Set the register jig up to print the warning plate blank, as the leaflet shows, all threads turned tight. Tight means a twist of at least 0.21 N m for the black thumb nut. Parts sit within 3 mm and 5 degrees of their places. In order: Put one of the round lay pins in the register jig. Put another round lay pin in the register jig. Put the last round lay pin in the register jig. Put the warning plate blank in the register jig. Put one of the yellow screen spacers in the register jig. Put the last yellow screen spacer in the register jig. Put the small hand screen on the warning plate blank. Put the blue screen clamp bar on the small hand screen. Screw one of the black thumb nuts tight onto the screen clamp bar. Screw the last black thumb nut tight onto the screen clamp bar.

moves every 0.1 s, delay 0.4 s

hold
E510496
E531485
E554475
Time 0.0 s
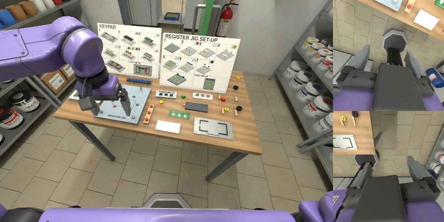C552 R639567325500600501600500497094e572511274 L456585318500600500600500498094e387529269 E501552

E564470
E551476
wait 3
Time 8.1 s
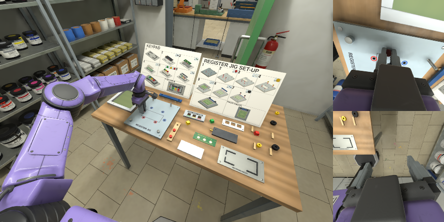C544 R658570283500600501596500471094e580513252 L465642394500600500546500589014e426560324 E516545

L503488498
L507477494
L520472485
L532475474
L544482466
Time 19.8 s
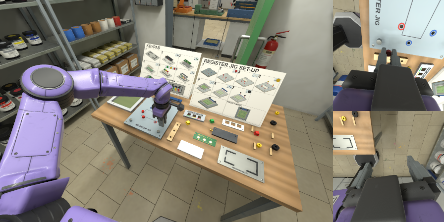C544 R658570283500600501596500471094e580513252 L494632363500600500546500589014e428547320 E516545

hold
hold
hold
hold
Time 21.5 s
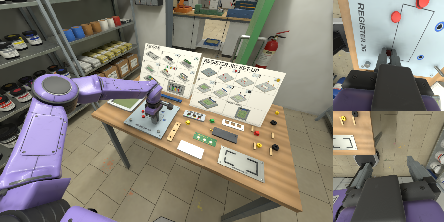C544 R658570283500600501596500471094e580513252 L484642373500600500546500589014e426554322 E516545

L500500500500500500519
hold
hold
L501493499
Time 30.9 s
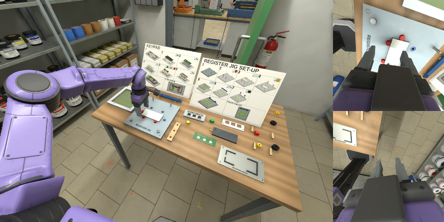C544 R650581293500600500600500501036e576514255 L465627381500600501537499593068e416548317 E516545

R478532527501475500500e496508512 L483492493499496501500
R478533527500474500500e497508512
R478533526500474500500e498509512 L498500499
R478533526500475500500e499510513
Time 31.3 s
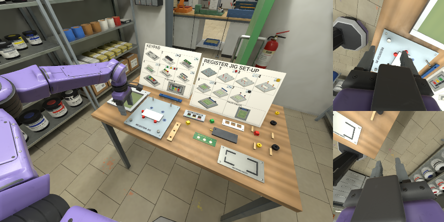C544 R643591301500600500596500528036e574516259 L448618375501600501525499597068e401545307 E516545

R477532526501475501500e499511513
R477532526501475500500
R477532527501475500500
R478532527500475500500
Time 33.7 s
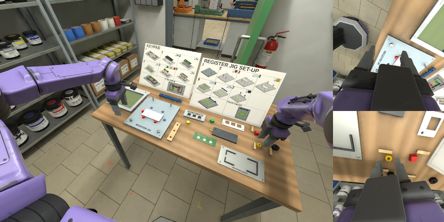C544 R616637336500600500512500599036e575536278 L443617373500600500521500598068e398544304 E516545

R500508500
hold
hold
hold
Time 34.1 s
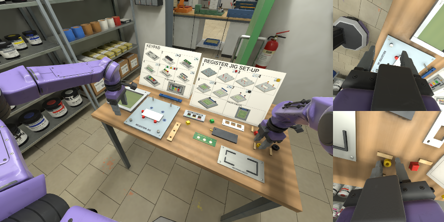C544 R615644337500600500500500600036e577540280 L443617373500600500521500598068e398544304 E516545

R500500500500500500464
hold
hold
hold
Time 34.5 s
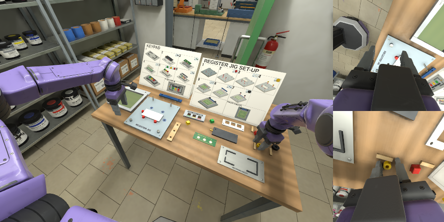C544 R615646337500600500499500600036e577542281 L443617373500600500521500598068e398544304 E516545

R500497496
R500485496
R498471496
R488459494500502501500e485474488
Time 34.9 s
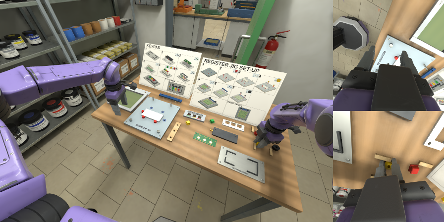C544 R615646337501600500499500600019e577542280 L443617373500600500521500598068e398544304 E516545

R474456492500504500500
R457465490500508500500
R443476490499510500500
R433485488499512501500e462473482
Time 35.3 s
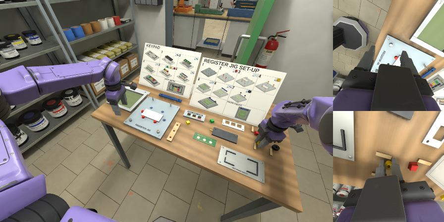C544 R615642336500600500499500600019e577540279 L443617373500600500521500598068e398544304 E516545

R429488486499513501500e469473479
R427489485499513501500e478474476
R427490485500513500500e483476476
R427490485500513500500e486479477
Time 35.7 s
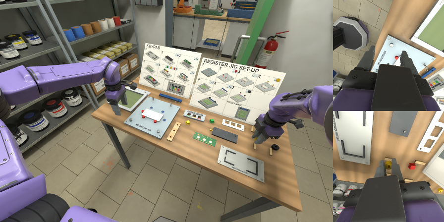C544 R603631334501600501507499600019e568530275 L443616373500600500521500598068e398544304 E516545

R427491486500513500500e488481478
R426490486500513501500e490484480
R426490486499513501500e491487483
R426490486500514501500e492490485
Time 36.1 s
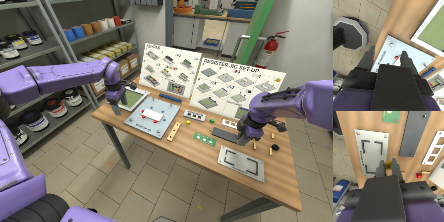C544 R580628330500600500521500598019e559522269 L443616373500600500521500598068e398544305 E516545

R426490486500514500500e493492488
R426490485500513500500e493495491
R428490486500513500500e494497494
R435491487500512501500e496499498
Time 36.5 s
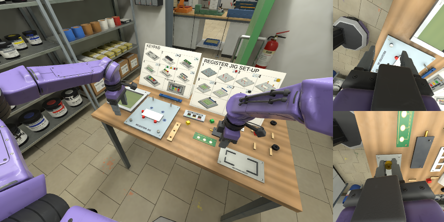C544 R558625326500600500534500594019e554517262 L443617373500600500521500598068e398544304 E516545

R445492489500510501500e498501501
R463495493e500501502
R480497496
hold
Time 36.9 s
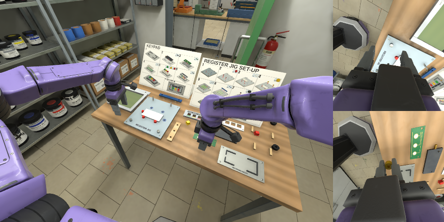C544 R535622322501600500548499588019e552515259 L443616373500600500521500598068e398544304 E516545

hold
hold
hold
B501500504
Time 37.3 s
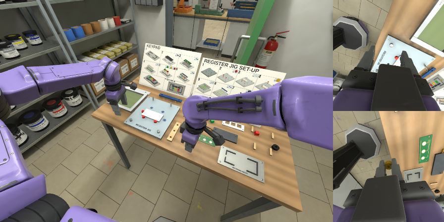C544 R523620320500600500554500584019e551515259 L443617373500600500521500598068e398544304 E516545

B504500514
B508500530
R499500501 L499500501 B513501547
L498501501 B516501561
L497501501 B519501570
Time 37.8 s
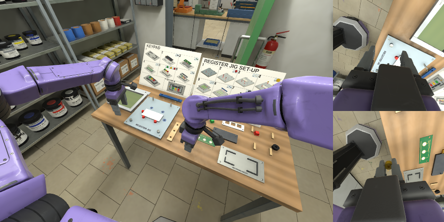C544 R523620320500600500554500584019e551515259 L443616373500600500521500598068e398544304 E516545

R498500500 B520501574
L499499499 B521501576
B520501575
R500500500 B518501568
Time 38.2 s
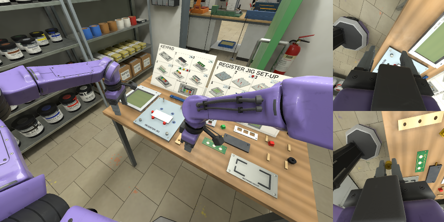C544 R523620320500600500554500584019e551515259 L443616373500600500521500598068e398544305 E516545

B515501558
B512501544
L502499499 B508500528
R502500498 B505500511
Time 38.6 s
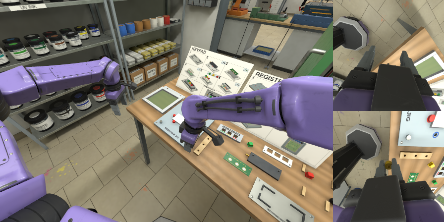C544 R523620320500600500554500584019e551515259 L443616373500600500521500598068e398544304 E516545

L504499500 B510500501
B522500499
R502500502 B538500500
B551500500
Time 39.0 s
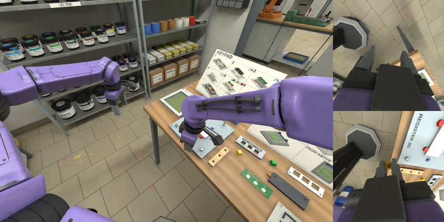C544 R523620320500600500554500584019e551515259 L443617373500600500521500598068e398545304 E516545

B560500500
B563500501
B562500501
B557500501
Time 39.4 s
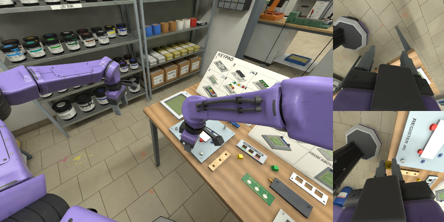C544 R523620321500600501554499584019e551515261 L443616374500600501521499598068e399545307 E516545

B547500501
B534500501
B518500500
B508500494
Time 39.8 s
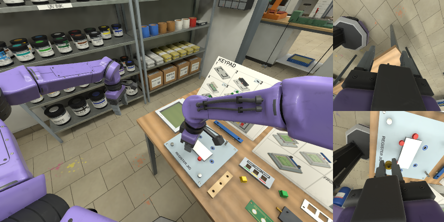C544 R523620320500600500554500584019e551515258 L443617373500600500521500598068e398544304 E516545

B507500480
R500499496501501500500 B513500462
R503502502 L503501502 B519499445
L505503506 B524499434
